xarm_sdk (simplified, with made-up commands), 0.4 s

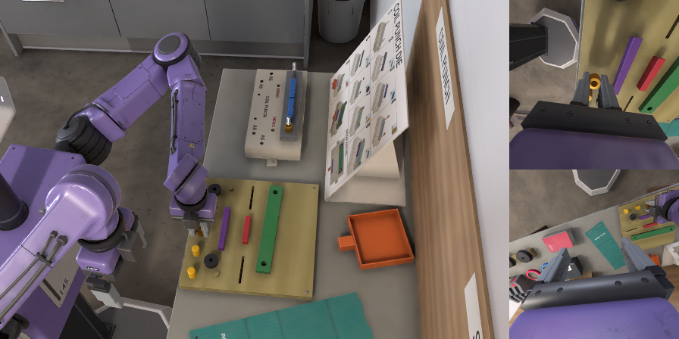R 346 -101 354, 0 1 -100, 1 100 1, 94. L 349 160 36, 0 0 -100, 99 11 0, 20. Base. Camera 678 -423 1148, -18 56 -81, 97 23 -6
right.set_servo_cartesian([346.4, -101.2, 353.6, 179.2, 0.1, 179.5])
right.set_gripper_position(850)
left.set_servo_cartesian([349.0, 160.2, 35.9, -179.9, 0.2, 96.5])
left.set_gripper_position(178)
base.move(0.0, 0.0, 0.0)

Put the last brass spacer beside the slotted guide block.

right.set_servo_cartesian([346.0, -100.5, 353.8, 179.2, 0.1, 179.5])
left.set_servo_cartesian([374.9, 264.7, 83.3, -179.8, 0.1, 96.6])
left.set_gripper_position(0)
base.move(-0.2, 0.0, 0.0)
